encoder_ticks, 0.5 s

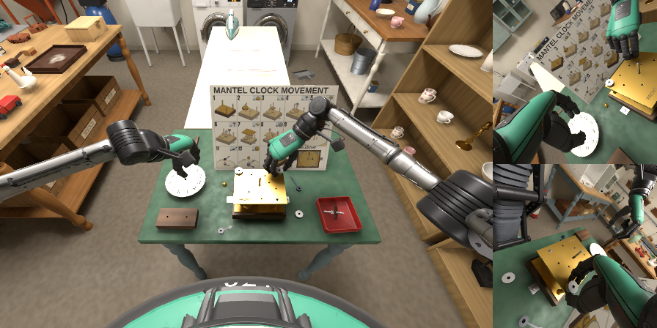R joints 48 29 -55 70 90 -82 -85, 464 -104 968, 1 1 -100, -37 93 0, 21, tips 15 28 124, 24 64 125, 6 65 125, -10 40 66, -21 39 59. L joints 42 62 -62 123 39 -59 44, 428 162 1031, 1 1 -100, -94 33 -1, 34, tips 15 -22 125, 23 -71 126, 6 -71 125, -10 -40 66, -22 -39 59. Torso joints 436. Base. Head 0 52. Camera 77 0 1489, 62 0 -78, 0 -100 0
2597,2381,1423,2848,3070,1117,1082,21,15,28,124,24,64,125,6,65,125,-10,40,66,-21,39,59,2526,2755,1339,3448,2488,1376,2547,34,15,-22,125,23,-71,126,6,-71,125,-10,-40,66,-22,-39,59,436,0,0,2048,2049,2634

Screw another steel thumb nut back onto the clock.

2618,2355,1413,2805,3076,1074,1019,4,16,36,123,23,58,125,6,60,124,-10,40,65,-21,39,59,2527,2755,1339,3447,2490,1377,2546,34,15,-22,125,23,-71,126,6,-71,125,-10,-40,66,-21,-39,59,436,0,0,2048,2048,2634
